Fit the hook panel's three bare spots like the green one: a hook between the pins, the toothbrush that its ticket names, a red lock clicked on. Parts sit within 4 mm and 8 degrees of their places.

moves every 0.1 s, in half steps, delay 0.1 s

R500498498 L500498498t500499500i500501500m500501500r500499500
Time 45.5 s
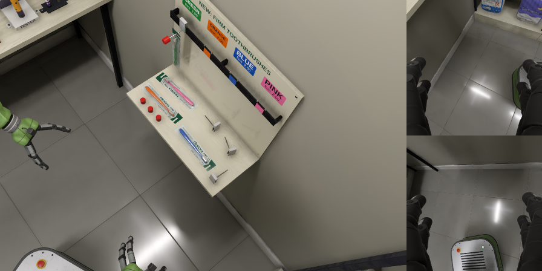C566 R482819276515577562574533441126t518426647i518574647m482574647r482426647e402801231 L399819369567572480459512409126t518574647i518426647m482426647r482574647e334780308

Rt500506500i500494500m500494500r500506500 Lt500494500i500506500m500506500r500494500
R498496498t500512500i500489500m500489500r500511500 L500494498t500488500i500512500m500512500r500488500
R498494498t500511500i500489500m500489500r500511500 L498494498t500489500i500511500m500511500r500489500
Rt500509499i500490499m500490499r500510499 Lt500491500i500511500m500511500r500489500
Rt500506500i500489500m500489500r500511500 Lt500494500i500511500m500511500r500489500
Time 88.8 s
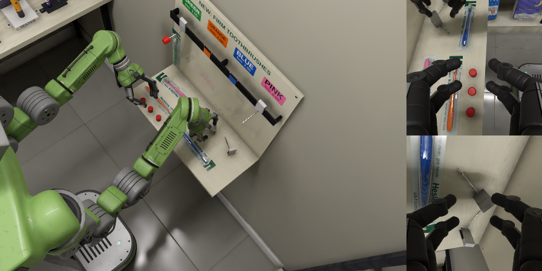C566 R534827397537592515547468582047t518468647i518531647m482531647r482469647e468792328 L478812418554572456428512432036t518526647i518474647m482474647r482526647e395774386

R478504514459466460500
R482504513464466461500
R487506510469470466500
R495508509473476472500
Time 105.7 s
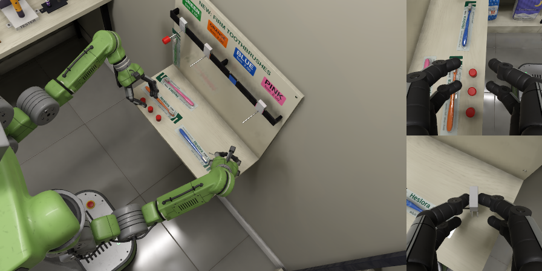C566 R554827363520579559595499470006t518489647i518511647m482528647r482472646e471796300 L478812418554572456428512432036t518526647i518474647m482474647r482526647e395774386

R495514464512438502500
R495520468514442502500
R496522474514446500500
R497526480516454500500
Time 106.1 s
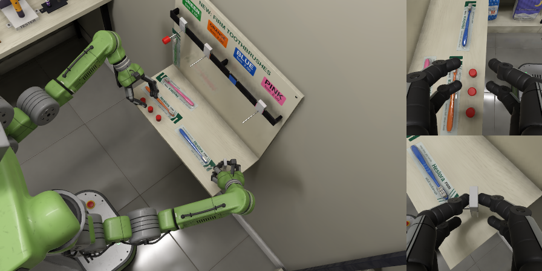C566 R553830358495574567600501507006t518489647i518511647m482528647r482472646e482792297 L478812418554572456428512432036t518526647i518474647m482474647r482526647e395774386

R496528486514464500500
R497528492510478498500
R497526496504488499500
R496518501502496500500
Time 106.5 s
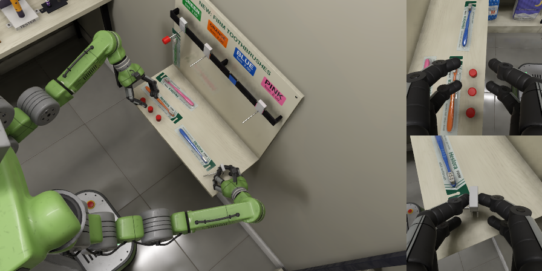C566 R552837354476567570594498534006t518489647i518511647m482528647r482472646e491789296 L478812418554572456428512432036t518526647i518474647m482474647r482526647e395774386

hold
hold
hold
R498498498
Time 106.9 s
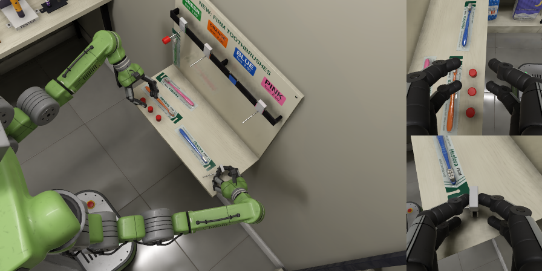C566 R552838355475566570594498535006t518489647i518511647m482528647r482472646e492789296 L478812418554572456428512432036t518526647i518474647m482474647r482526647e395774386

Rt500489500i500510500m500504500r500497500
Rt500481499i500511499
Rt500484497i500510498m500503500
Rt500482498i500514500
Rt500493501i500512501
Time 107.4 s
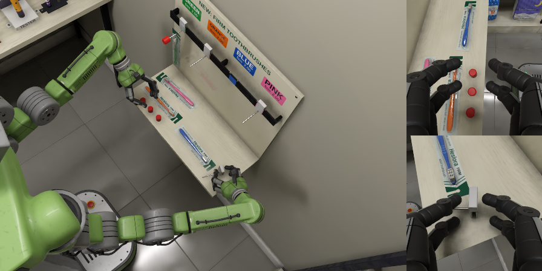C566 R552838355475567570594498535030t518473646i518520646m482531647r482470646e492789296 L478812418554572456428512432036t518526647i518474647m482474647r482526647e395774386

Rt500498502
Rt500503501
Ri500501500
Rt500502500
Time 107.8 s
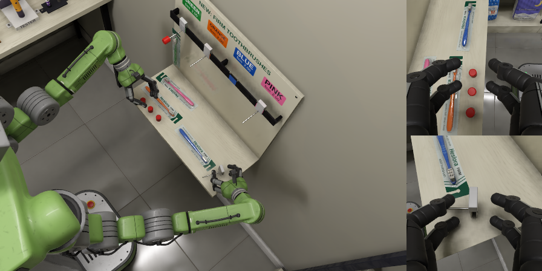C566 R552838355475567570594498535048t518468646i518531647m482531647r482469646e492789296 L478812418554572456428512432036t518526647i518474647m482474647r482526647e395774386

hold
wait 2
R505480481
R509464466498500500500
R507460469484506500500
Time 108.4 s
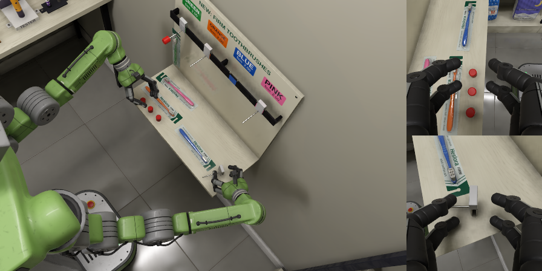C566 R553837353475567570594498535046t518469646i518531647m482531647r482469646e492789296 L478812418554572456428512432036t518526647i518474647m482474647r482526647e395774386

R498470486470514501500
R489476510459526498500e465502524
R484480525459536494500e454514529
R479482532464544491500
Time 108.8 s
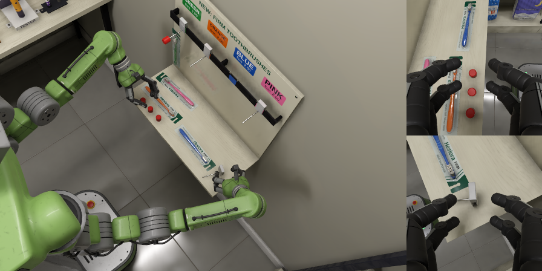C566 R553831350484581557598504522046t518469646i518531647m482531647r482469646e489787297 L478812417554572456428512432036t518526647i518474647m482474647r482526647e395774386

R479480534472548488500
R477480534481554485500
R475480532489558481500
R472482529497560480500
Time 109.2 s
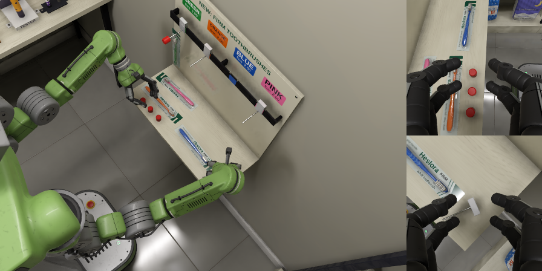C566 R550828357510590542599496486046t518469646i518531647m482531647r482469646e477791301 L478812418554572456428512432036t518526647i518474647m482474647r482526647e395774386

R474482526503560479500
R473484520509560478500
R472486514515558479500
R473490506519558481500
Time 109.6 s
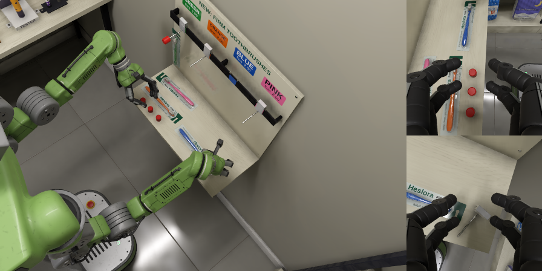C566 R545824362540585534582483446046t518469646i518531647m482531647r482469646e462796301 L478812418554572456428512432036t518526647i518474647m482474647r482526647e395774386

R472492500522556483500
R468498487524552488500
R466502475527548492500e448524465 Le502498502
R472514464525542494500
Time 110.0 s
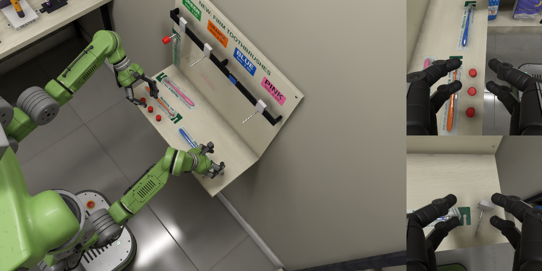C566 R540822361560575528554488417046t518469646i518531647m482531647r482469646e449801296 L478812418554572456428512432036t518526647i518474647m482474647r482526647e395774386

R484524460522534497500
R500530472516524500500
R512530486508514501500
R512520496
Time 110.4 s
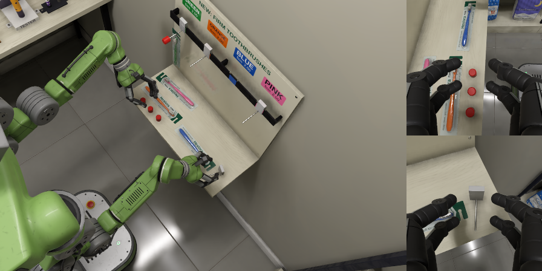C566 R537826355567570524535499406046t518469646i518531647m482531647r482469646e441804289 L478812418554571456428512432036t518526647i518474647m482474647r482526647e395774386

hold
R500500498500500498500
hold
hold
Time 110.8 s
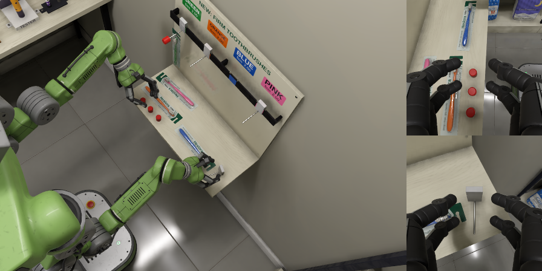C566 R539829354568570523533500406046t518469646i518531647m482531647r482469646e442805289 L478812418554572456428512432036t518526647i518474647m482474647r482526647e395774386

R515516504
R532534509500500502500
R538540510
R530532510
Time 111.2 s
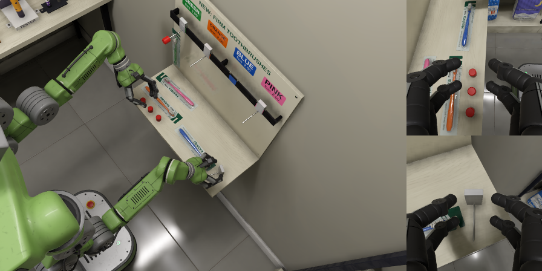C566 R543833356567570523533500406046t518469646i518531647m482531647r482469646e444805291 L478812418554572456428512432036t518526647i518474647m482474647r482526647e395774386

R517518505
hold
hold
hold
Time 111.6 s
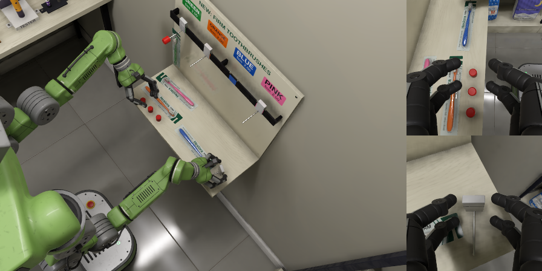C566 R547837357567570523533500406046t518469646i518531647m482531647r482469646e446806293 L478812418554572456428512432036t518526647i518474647m482474647r482526647e395774386

R498498498t500509500i500492500
Rt500511500i500488500
Ri500490500
hold
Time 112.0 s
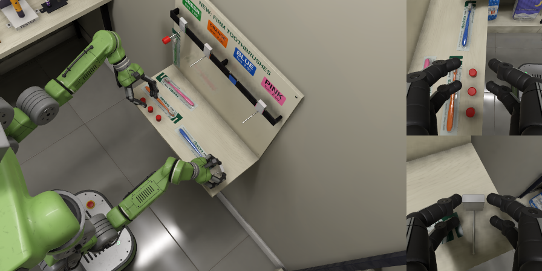C566 R547837357567570523533500406029t518478646i518523647m482531647r482469646e446806293 L478812418554572456428512432036t518526647i518474647m482474647r482526647e395774386

Rt500503500i500496500
Rt500505500i500493499
Rt500506500i500491498
Rt500507499i500489497
Rt500508498i500488496
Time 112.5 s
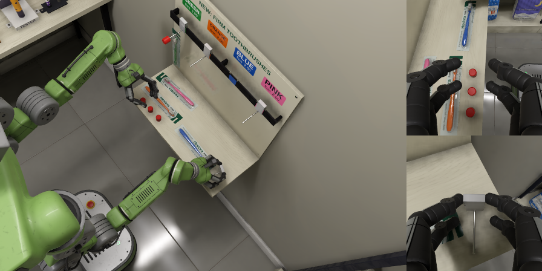C566 R547837357567570523533500406026t518480648i518521647m482531647r482469646e446806293 L478812418554572456428512432036t518526647i518474647m482474647r482526647e395774386

Rt500508496i500486495
hold
hold
R500474500
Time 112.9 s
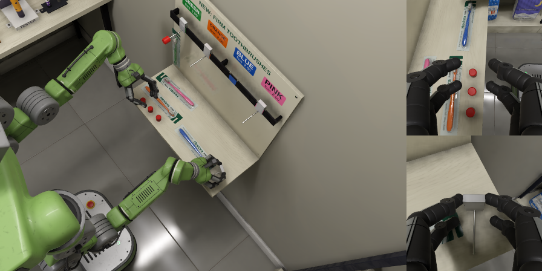C566 R547837357567570523533500406025t518480647i518521647m482531647r482469646e446806293 L478812418554572456428512432036t518526647i518474647m482474647r482526647e395774386

R500446502
R502416512
R501398522
R503386534500498500500
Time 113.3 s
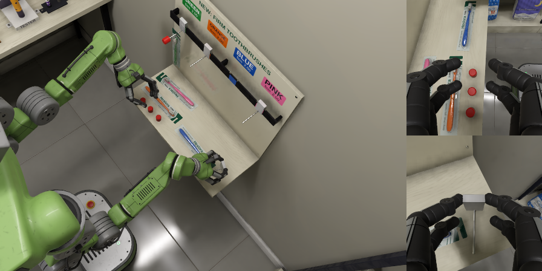C566 R547825358567570524533500406025t518479647i518521647m482531647r482469646e448804294 L478812418554572456428512432036t518526647i518474647m482474647r482526647e395774386

R502386542
R503384546500494500500
R501386546500492500500
R499386547500490502500
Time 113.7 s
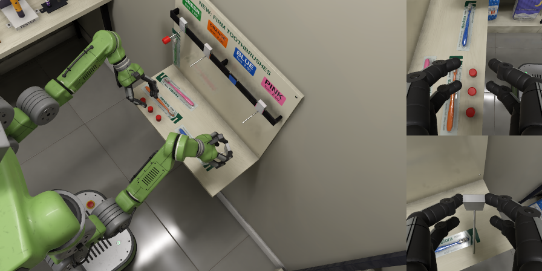C566 R548802367567570525536500407025t518479647i518521647m482531647r482469646e456796303 L478812418554572456428512432036t518526647i518474647m482474647r482526647e395774386

R497386547500490502500
R495384549500490500500e545438554
R493386550500488500500e541436556
R492388552500486500500
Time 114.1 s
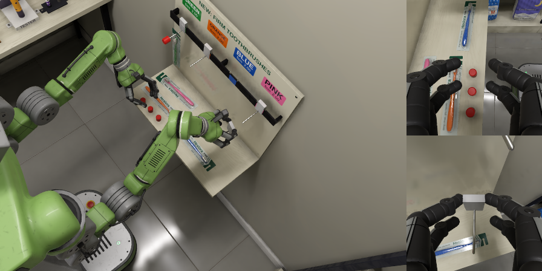C566 R547778378564571530542500409025t518479647i518521647m482531647r482469646e465784314 L478812418554572456428512432036t518526647i518474647m482474647r482526647e395774386

R488390552500486502500
R486390553502486502500
R484390555502484500500
R484398555500482500500
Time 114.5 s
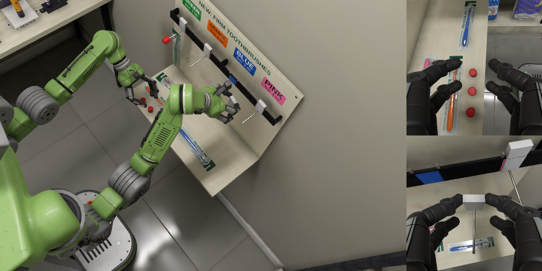C566 R545756389560571536551501414025t518479647i518521647m482531647r482469646e471769324 L478812418554572456428512432036t518526647i518474647m482474647r482526647e395773386

R484408557500480500500
R495432557502480498500
R508460551502482498500
R520488539502486500500
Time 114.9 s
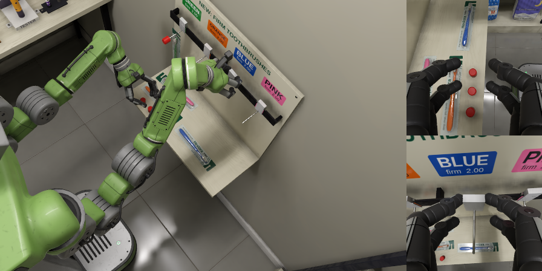C566 R543741400556571543561500420025t518479647i518521647m482531647r482469646e475753332 L478812418554572456428512432036t518526647i518474647m482474647r482526647e395773386

R524504525
R516510510
hold
hold
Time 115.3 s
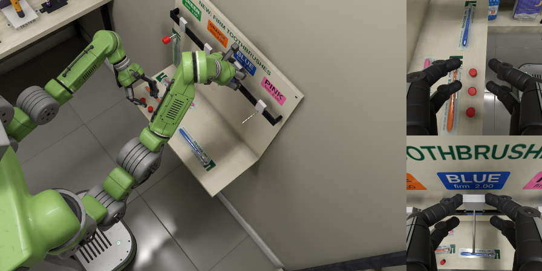C566 R547740407553571546565500424025t518479647i518521647m482531647r482469646e478749335 L478812418554572456428512432036t518526647i518474647m482474647r482526647e395773386

R497498496
hold
R500506498498500502500
R497512496496498503500
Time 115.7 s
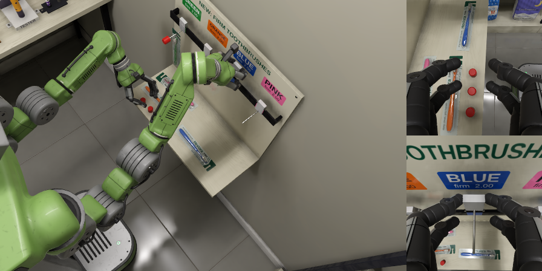C566 R547740407553571546565500424025t518479647i518521647m482531647r482469646e478750335 L478812418554571456428512432036t518526647i518474647m482474647r482526647e395773386

R497514496496498503500
R497516496
R499520496e502520502 Le502498502
R498526498e504514501 Le503506504
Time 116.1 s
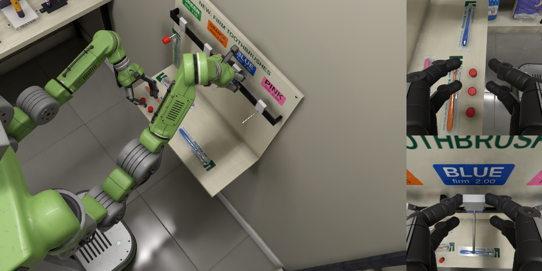C566 R547743407552573545566500425025t518479647i518521647m482531647r482469646e478750335 L478812418554572456428512432036t518526647i518474647m482474647r482526647e395773386

R500530498
R498530498
R497524496
R497520496
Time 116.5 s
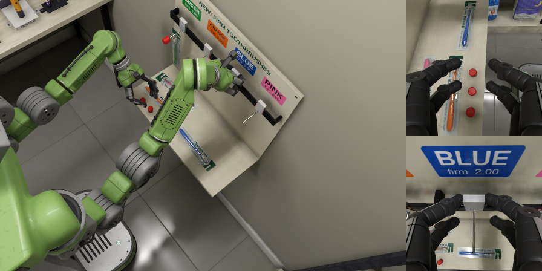C566 R547750407552573545566500425025t518479647i518521647m482531647r482469646e478755334 L478812418554572456428512432036t518526647i518474647m482474647r482526647e395774386

R499510496
R500504498
hold
hold
Rt500492500i500508500m500497500r500503500
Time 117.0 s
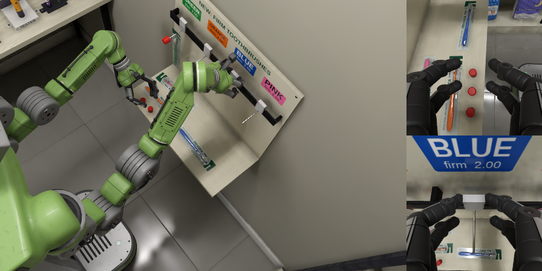C566 R547752407552573545566500425025t518479647i518521647m482531647r482469646e477757333 L478812418554572456428512432036t518526647i518474647m482474647r482526647e395774386

Rt500486499i500514499
Rt500482499
Rt500495500i500506500
Rt500505500i500498500
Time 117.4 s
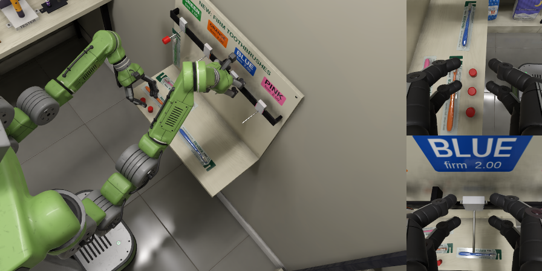C566 R547752407552573545566500425049t518466646i518531646m482529647r482472646e477757333 L478812418554572456428512432036t518526647i518474647m482474647r482526647e395774386

Rt500508501i500495501
hold
Rt500502500i500498500
Rt500501500
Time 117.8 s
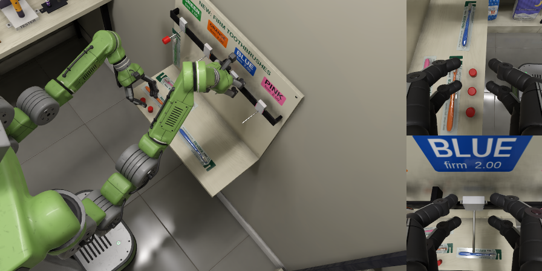C566 R547752407552573545566500425042t518471647i518529647m482528647r482472646e477757333 L478812418554572456428512432036t518526647i518474647m482474647r482526647e395774386

hold
hold
R486480486e500498502 Le502498502
R472462474
R460446464500492500500
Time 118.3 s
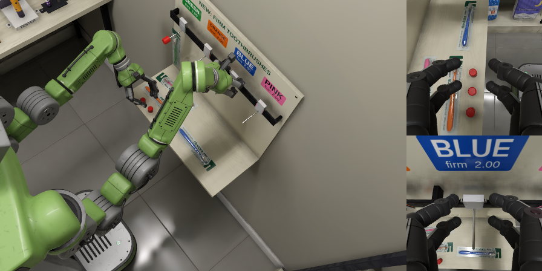C566 R546751406552573545566500425040t518472647i518528647m482528647r482472646e477757333 L478812418554572456428512432036t518526647i518474647m482474647r482526647e395774386

R459450456500480500500
R470486450502464500500
R486532448502450502500
R502572445502444502500
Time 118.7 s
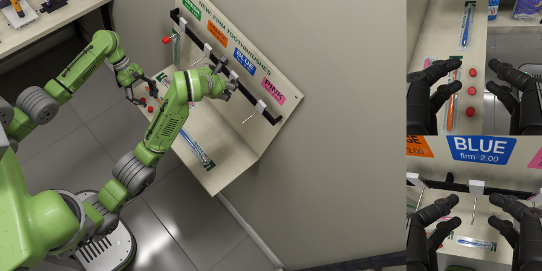C566 R538744397543572554578500438040t518472647i518528647m482528647r482472646e476756328 L478812418554571456428512432036t518526647i518474647m482474647r482526647e395774386

R508590446504446501500
R510602448502448502500
R509604450502452500500e515562449 Le502498502
R509604452502454500500
